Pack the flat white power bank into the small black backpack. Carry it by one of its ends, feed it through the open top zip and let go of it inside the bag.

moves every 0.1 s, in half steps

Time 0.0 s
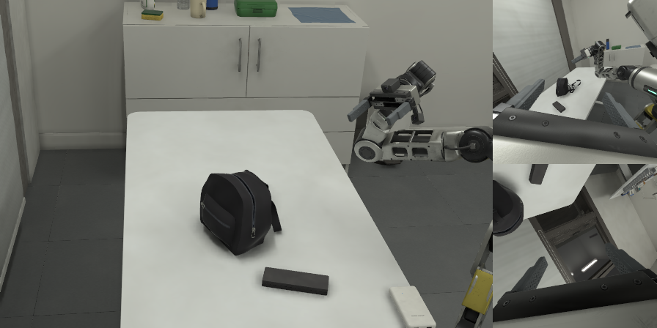C528 R581662606432529433561471426110e601709672 L661646519436507576571543556110e742695495

hold
R499506496500498500500
R501514489503494500500
R501532476508488501500
R502550465511482501497
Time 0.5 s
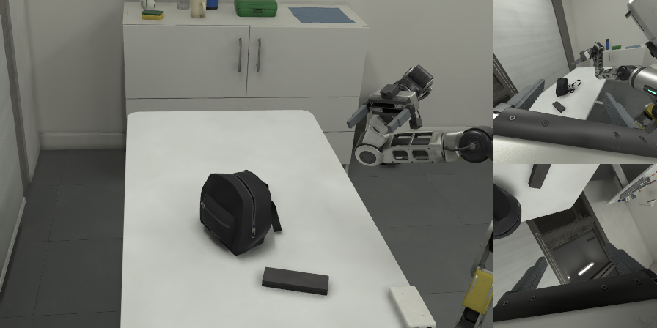C528 R581666602436532430565474429107e601712671 L661646519436507576571543556110e742695495

R504566453514476502500
R507576445518472501500
R512582439520470502500
R516584441520468502497
R519584444520468502500
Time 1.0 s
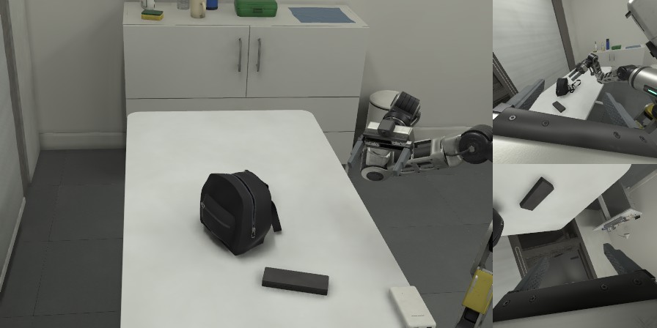C528 R584688587456544421583486446104e606724669 L661646519436507576571543556110e742695495

R523582446520470502500
R526584446520470502500
R528584449520468502500
R531584452518468501500
R535582454518470501497
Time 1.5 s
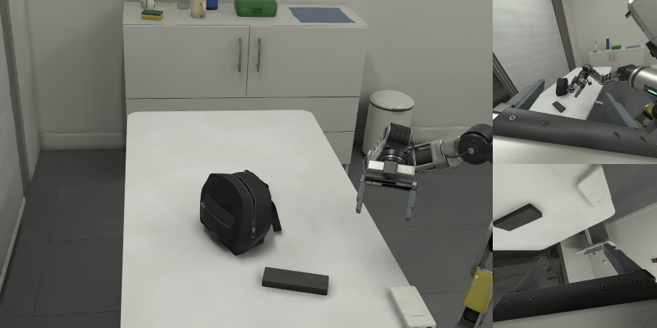C528 R591710573479558421595495471103e609728669 L661646519436507576571543556110e742695495

R537584457520470502500
R537584460520470502500
R538582464520468502500
R540582467518468501500
R539576471517472502500
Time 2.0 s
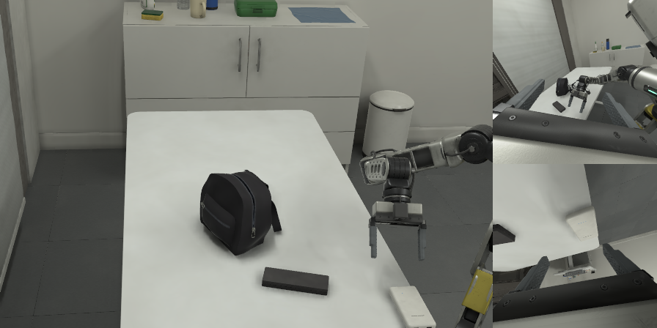C528 R602733563499571430600499499101e606726666 L661646519436507576571543556110e742695495

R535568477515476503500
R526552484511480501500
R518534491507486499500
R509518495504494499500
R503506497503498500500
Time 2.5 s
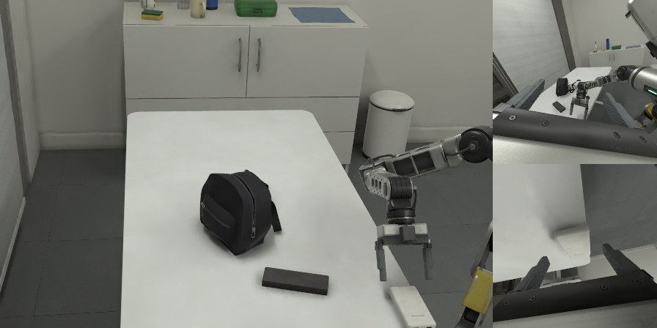C528 R607743559508576436599500512101e606729661 L661646519436507576571543556110e742695495

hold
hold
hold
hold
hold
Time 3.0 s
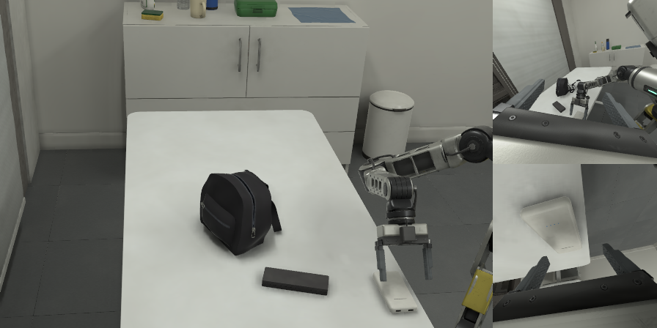C528 R607743559508577436599500512101e605729661 L661646519436507576571543556110e742695495

hold
hold
hold
R494502512
R487502528500500500497
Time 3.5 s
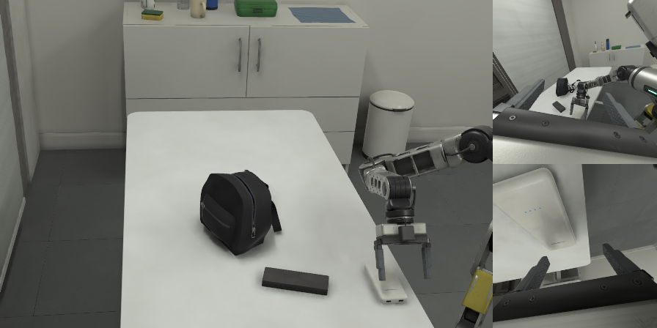C528 R606744561508577436599500512100e606728662 L661646519436507576571543556110e742695495

R476504547
R471506562
R468506569e533484566
R469504566
R475506551
